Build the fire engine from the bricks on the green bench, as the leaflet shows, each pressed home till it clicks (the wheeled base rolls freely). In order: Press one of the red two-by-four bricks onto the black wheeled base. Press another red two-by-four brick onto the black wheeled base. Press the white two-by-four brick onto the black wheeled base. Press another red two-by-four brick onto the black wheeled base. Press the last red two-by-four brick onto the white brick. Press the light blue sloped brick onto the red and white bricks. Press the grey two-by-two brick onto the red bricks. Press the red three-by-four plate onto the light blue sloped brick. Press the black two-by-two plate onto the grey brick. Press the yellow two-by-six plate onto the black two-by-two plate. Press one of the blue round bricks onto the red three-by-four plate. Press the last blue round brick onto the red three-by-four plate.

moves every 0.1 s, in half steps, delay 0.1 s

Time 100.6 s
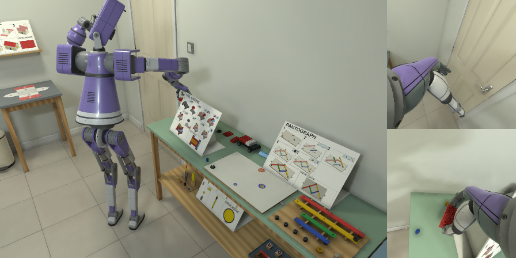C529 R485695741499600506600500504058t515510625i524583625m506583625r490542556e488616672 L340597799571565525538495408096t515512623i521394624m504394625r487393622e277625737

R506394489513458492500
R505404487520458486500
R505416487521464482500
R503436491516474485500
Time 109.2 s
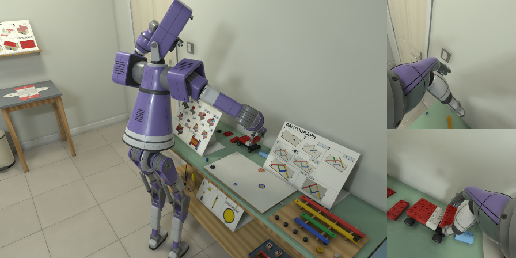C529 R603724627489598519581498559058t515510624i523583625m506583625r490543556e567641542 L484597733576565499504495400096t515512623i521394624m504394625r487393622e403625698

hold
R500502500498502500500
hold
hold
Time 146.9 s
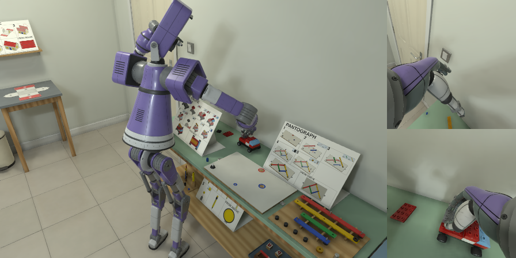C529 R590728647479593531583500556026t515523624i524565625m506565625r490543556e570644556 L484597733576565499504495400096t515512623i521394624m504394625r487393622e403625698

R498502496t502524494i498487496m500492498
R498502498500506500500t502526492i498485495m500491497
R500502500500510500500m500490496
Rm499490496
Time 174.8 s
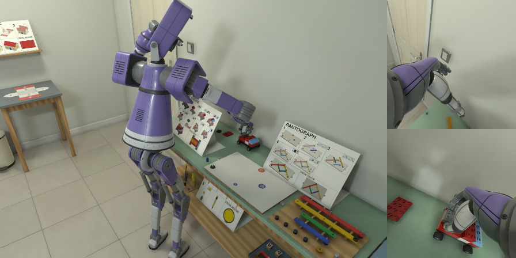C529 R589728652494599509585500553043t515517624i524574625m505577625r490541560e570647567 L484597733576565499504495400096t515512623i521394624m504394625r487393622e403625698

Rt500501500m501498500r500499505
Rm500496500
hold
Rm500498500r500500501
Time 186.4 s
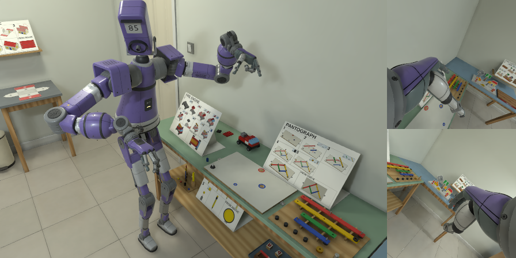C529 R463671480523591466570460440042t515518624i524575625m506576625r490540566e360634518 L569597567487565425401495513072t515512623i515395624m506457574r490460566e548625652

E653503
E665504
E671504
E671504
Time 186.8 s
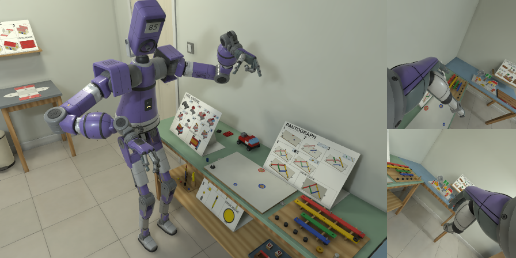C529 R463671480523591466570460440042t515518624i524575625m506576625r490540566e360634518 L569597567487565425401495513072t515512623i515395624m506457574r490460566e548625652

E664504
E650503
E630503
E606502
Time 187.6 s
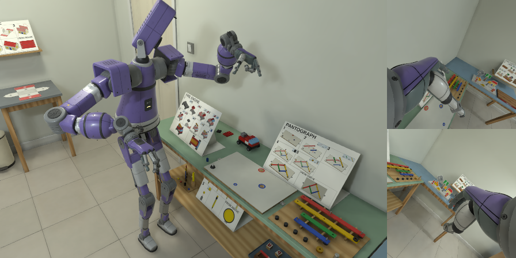C529 R463671480523591466570460440042t515518624i524575625m506576625r490540566e360634518 L569597567487565425401495513072t515512623i515395624m506457574r490460566e548625652

hold
hold
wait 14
L503512505506500493500t500498501i500506502
L508528512513502487500t500493502i500513502
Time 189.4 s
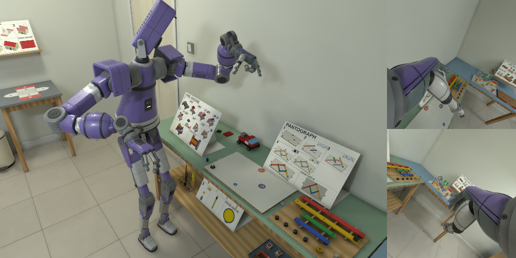C529 R463671480523591466570460440042t515518624i524575625m506576625r490540566e360634518 L569598567487566426401495513072t515512623i515395624m506457574r490460566e548626653

L514544521521504478500t500488501i500516498
L518556529529504472500t500487501i500511496
L520568537535508465500i500508491
L519576543537512463500t500495500i500504492
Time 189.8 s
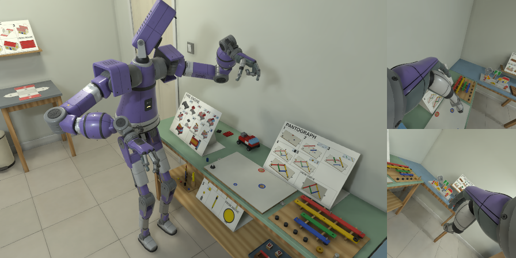C529 R463671480523591466570460440042t515518624i524575625m506576625r490540566e360634518 L573608572499579439402511516050t515500625i515413622m506457574r490460566e546628661

L520582549537516463500i500504492
L519582553536518465500t500500497i500501496
L516582557536522467500t500495493
L515582561535524471500t500495492
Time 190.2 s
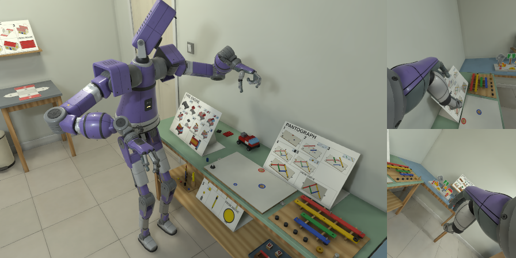C529 R463671480523591466570460440042t515518624i524575625m506576625r490540566e360634518 L578626584516591461411530534043t515496624i515418613m506457574r490460566e540628679

L512580564532526476500t500496492
L510578566531526480500t500497496i500502500
L508576567530526484500t500494501i501507499m500500498r500500498
L505576569527528488500t500499497i500500501m500499500r501500500
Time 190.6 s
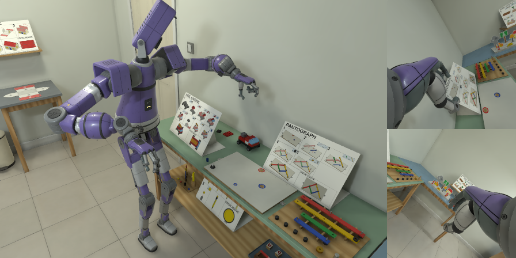C529 R463671480523591466570460440042t515518624i524575625m506576625r490540566e360634518 L581644599527594480426534558037t515489615i515419613m506457574r490460566e531614698

L503576570525526491500i500498500r500500501e461406538
L502576574524526493500m500500501r500500501
L500574574522524495500
L498574573521522498500
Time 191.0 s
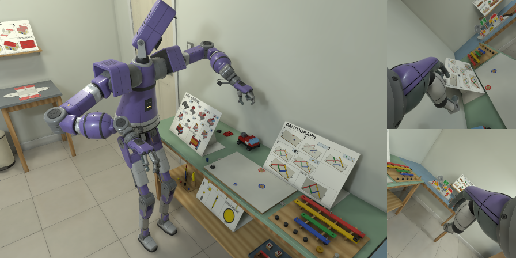C529 R463671480523591466570460440042t515518624i524575625m506576625r490540566e360634518 L582661615532595492442526577036t515489613i515418613m506456574r490460566e524597704

L496576573520520500500
L496574575518518502500
L491574576514518503500
L490574574511516505500
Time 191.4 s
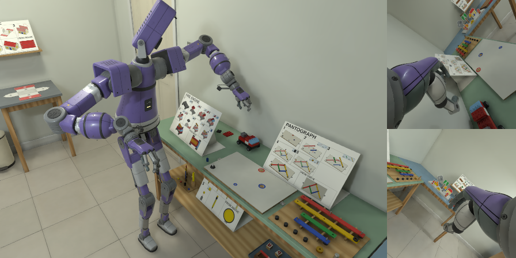C529 R463671480523591466570460440042t515518624i524575625m506576625r490540566e360634518 L581677631531595500454515588036t515489612i515418613m506456574r490460566e522593704

L490574574511512507500
L488574573510508508500
L484576572506506510500
L482578572504504509500
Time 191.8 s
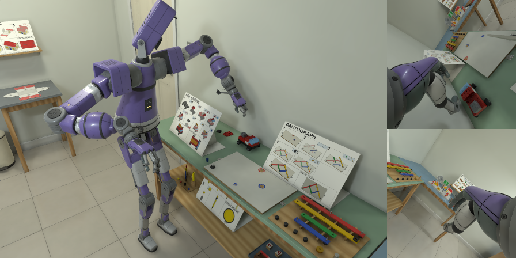C529 R463671480523591466570460440042t515518624i524575625m506576625r490540566e360634518 L578693647527596505461506592036t515489612i515418613m506456574r490460566e522596705

L482578572504500509500
L480576569502496511500
L478578569499492512500
L477578565497488512500
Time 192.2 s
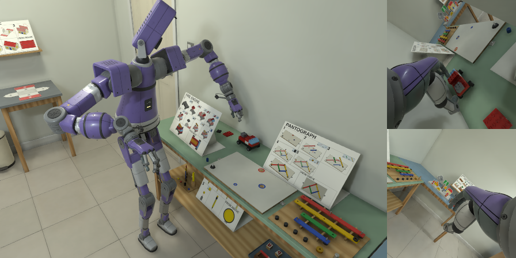C529 R463671480523591466570460440042t515518624i524575625m506576625r490540566e360634518 L574710662519598506461502592037t515489612i515418613m506456574r490460566e522604707

L476584562497484512500
L477582556495482511500
L477582548496480509500
L482572535498482508500
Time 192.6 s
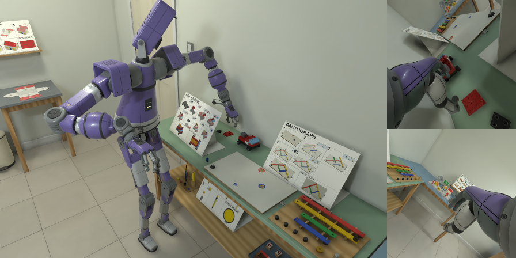C529 R463671480523591466570460440042t515518624i524575625m506576625r490540566e360634518 L569728675510599504450501586037t515489612i515418613m506456574r490460566e525615704

L489558522499486506500
L495540511
L497522503
hold
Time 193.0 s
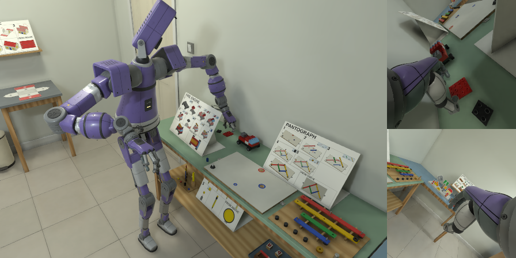C529 R463671480523591466570460440042t515518624i524575625m506576625r490540566e360634518 L567739679506600503443501582037t515489612i515418613m506456574r490460566e527622700

L500500500500498500500
hold
hold
hold
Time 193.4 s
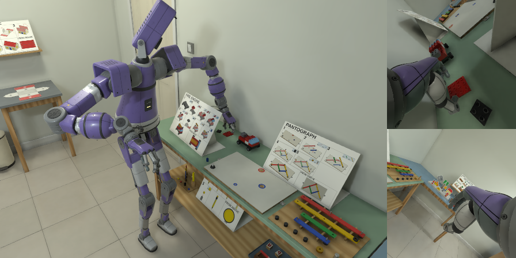C529 R463671480523591466570460440042t515518624i524575625m506576625r490540566e360634518 L567739679506600504442501582037t515489612i515418613m506456574r490460566e527622700

L496514499
L494528501502498500500
L496532501
L500528500500498500500t500497496i500503496
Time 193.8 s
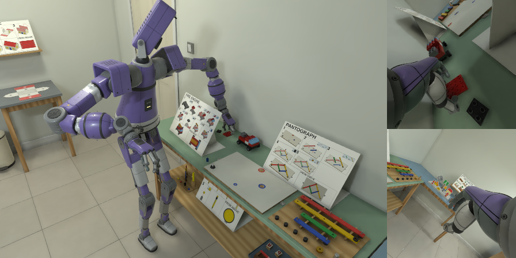C529 R463671480523591466570460440042t515518624i524575625m506576625r490540566e360634518 L566744680506600504442500581037t515489612i515418613m506456574r490460566e528626699

L500520498t501495494i501505494
L500514500t501495495i501504496
L500510500t501496498i501504499
L500506500t500495499i500505500
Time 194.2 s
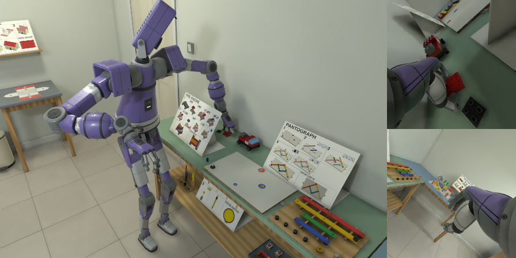C529 R463671480523591466570460440042t515518624i524575625m506576625r490540566e360634518 L566747679506600504441500581029t516483607i516423607m506456574r490460566e529629697

Lt500499500i500501500
Lt500496499i500503499m500500498r500500498
Lt501494499i501505499m500500497r500500497
Lt500494499i501506499m500500497r500500497
Lt500494499i501507499m500500497r500500497
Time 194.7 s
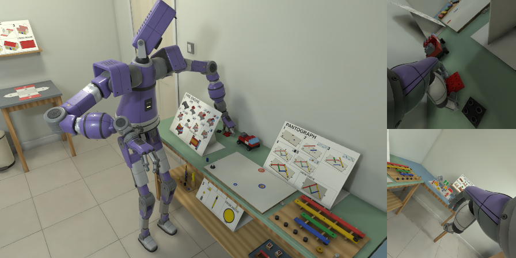C529 R463671480523591466570460440042t515518624i524575625m506576625r490540566e360634518 L566747679506600504441500581027t516482606i516424607m506456572r490460564e529629697

Lm500500497r500500497
Lm500500497r500500497
Lm500500497r500500497
hold
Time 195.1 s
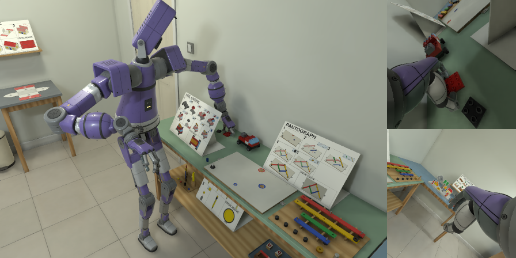C529 R463671480523591466570460440042t515518624i524575625m506576625r490540566e360634518 L566747679506600504441500581026t516481606i516424607m506456569r490460560e529629697

Lm500500497r500499497
L500502502
L500488502m500500497
L500468500m500499498r500499499
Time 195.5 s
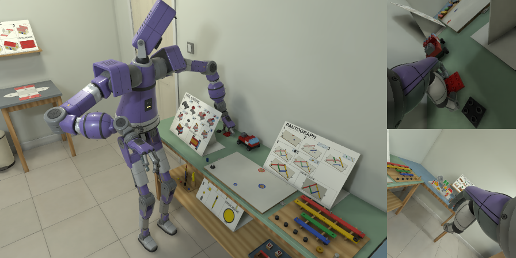C529 R463671480523591466570460440042t515518624i524575625m506576625r490540566e360634518 L566747679506600504441500581026t516481606i516424607m506456565r490459557e528629697

L506444493501502496500
L511430488502504492500
L525424473501502486500m500499499r500499499
L538428457502500484500
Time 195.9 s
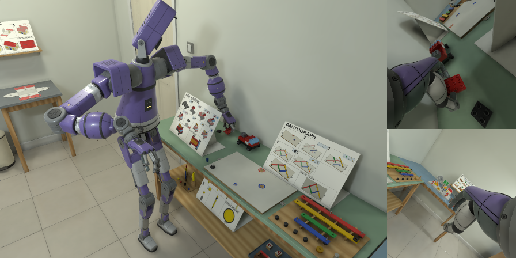C529 R463671480523591466570460440042t515518624i524575625m506576625r490540566e360634518 L568734678510599505442502582027t516481607i516424607m506455563r490458556e526617703

L550440439499498485500
L556454431498498489500
L562466426497498493500
L563478422496498499500
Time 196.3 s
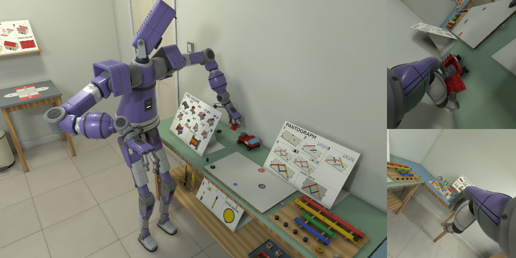C529 R463671480523591466570460440042t515518624i524575625m506576625r490540566e360634518 L579722664520598505442508581027t516482607i516424607m506455562r490457555e526614703

L563486418497500505500
L563490418500502508500
L557496427501504513500
L547502437500506516500
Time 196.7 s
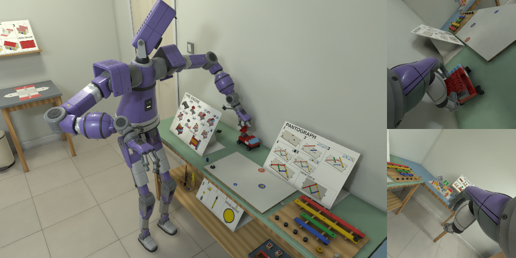C529 R463671480523591466570460440042t515518624i524575625m506576625r490540566e360634518 L592719647516599504442506581027t516482607i516424607m506455562r490457555e532622696

L531510452499506514500
L521510468500506510500
L510506484
hold
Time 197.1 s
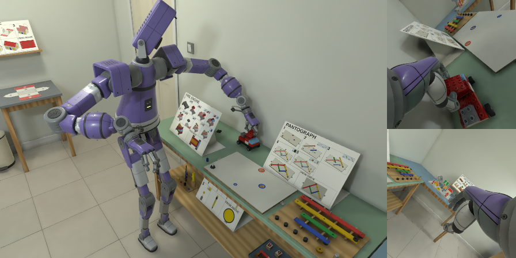C529 R463671480523591466570460440042t515518624i524575625m506576625r490540566e360634518 L598721637506600504445500584027t516481607i516424607m506455562r490457555e535629689

hold
hold
hold
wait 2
L502504502496500507500
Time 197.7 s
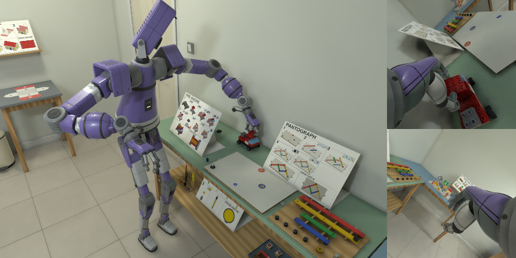C529 R463671480523591466570460440042t515518624i524575625m506576625r490540566e360634518 L598721637506600504445500584027t516481607i516424607m506455562r490457555e535628689

L502508502493500515500
L502514500491502514500
L502518500494502509500
L500522500497500505500
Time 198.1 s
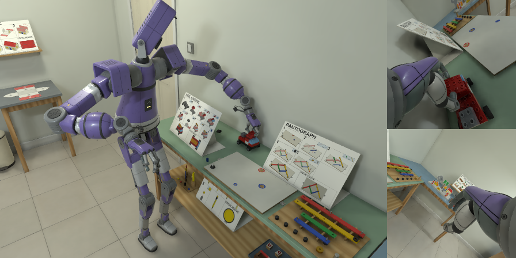C529 R463671480523591466570460440042t515518624i524575625m506576625r490540566e360634518 L598723637498600499446500584027t516481607i516424607m506455562r490457555e535633686

L500522500
L500516500
L500510500
L502504500500498500500
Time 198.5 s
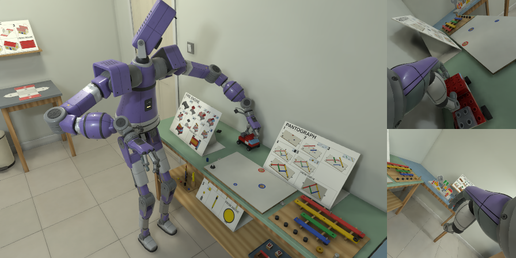C529 R463671480523591466570460440042t515518624i524575625m506576625r490540566e360634518 L598727637496600498446499584027t516482607i516424607m506455562r490457555e535636684

L502502500500496500500
L500502500
L496502499
L498502500500504500500
